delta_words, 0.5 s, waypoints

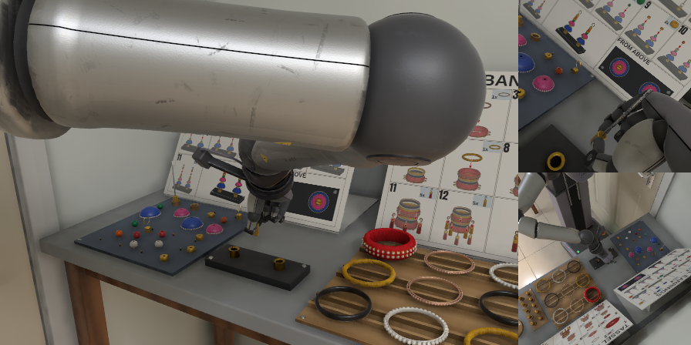R -15 297 669, -29 95 14, 43 0 90, 1, tips 15 28 90, 15 47 92, 6 37 56, -9 35 51. Base. Camera 1143, -1 29 96, 100 3 0

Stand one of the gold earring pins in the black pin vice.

R right 41 near 67 cw 7 close 1t500503499i501497499m500500500r500500500 B500500500
